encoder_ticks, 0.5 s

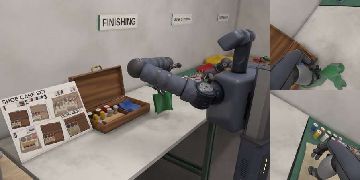R joints 81 80 -77 108 -104 54 -152, 548 -379 133, 8 9 -99, 99 9 9, 25, tips 15 27 124, 24 67 125, 6 67 125, -10 40 66, -22 39 59. L joints 114 42 -104 118 83 -74 74, 480 118 161, -20 -2 -98, -98 8 20, 0, tips 13 -36 125, 24 -48 125, 7 -51 126, -10 -43 56, -22 -42 51. Torso joints 600. Base. Camera -630 1065 680, 79 -52 -33, -55 -84 3
2966,2956,1177,3273,866,2668,317,25,15,27,124,24,67,125,6,67,125,-10,40,66,-22,39,59,3344,2531,861,3390,2990,1210,2886,0,13,-36,125,24,-48,125,7,-51,126,-10,-43,56,-22,-42,51,600,0,0,2048

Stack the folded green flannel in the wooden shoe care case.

2968,2956,1178,3273,867,2670,317,25,15,27,125,24,67,125,7,67,126,-10,40,66,-21,39,59,3380,2596,829,3414,3009,1144,2972,0,20,-79,103,17,-30,116,3,-30,113,-10,-43,56,-21,-41,51,599,0,0,2048
